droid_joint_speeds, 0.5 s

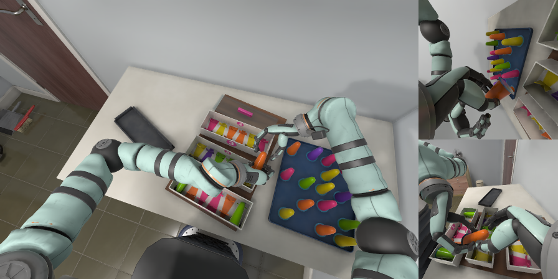R joints 62 36 -38 67 147 -113 24, 475 -99 218, -70 17 -69, 35 93 -13, 36, tips 13 15 104, 18 64 105, 3 65 105. L joints 62 28 -65 114 46 -67 5, 437 -92 190, 70 -9 -71, 12 99 -1, 23, tips 13 -20 104, 18 -56 105, 3 -56 105. Torso joints 282. Base. Camera 237 -29 760, 39 17 -91, 31 -95 -5

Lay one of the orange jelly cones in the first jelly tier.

[-0.17, 0.12, 0.18, 0.24, -0.45, 0.13, -0.27, 0.54, 0.000, 0.000, 0.000, 0.000, 0.000, 0.000, 0.000, 0.000, 0.000, 0.03, 0.27, -0.03, 0.20, 0.54, -0.18, 0.10, 0.90, 0.000, 0.000, 0.000, 0.000, 0.000, 0.000, 0.000, 0.000, 0.000, -0.001, 0.000, 0.000, 0.000]
